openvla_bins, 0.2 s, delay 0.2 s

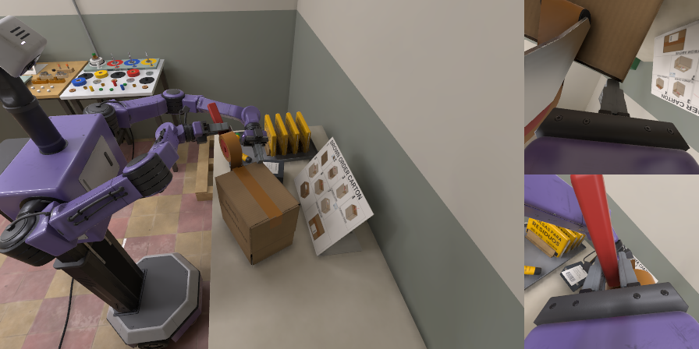R -149 -183 1002, 92 -19 35, 32 -15 -94, 26. L -8 -58 992, 21 90 -38, 91 -4 41, 0. Base. Camera 961, 1 -69 -72

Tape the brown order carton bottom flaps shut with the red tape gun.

131 126 117 146 120 135 0 128 128 128 128 128 128 0 128 128 128
